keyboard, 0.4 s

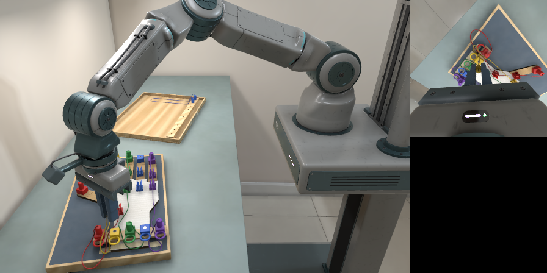R -200 464 507, -1 100 0, -81 -1 59, 11. Base. Camera 569, 0 49 87, 100 1 0

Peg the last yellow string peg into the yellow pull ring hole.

> f5 x11
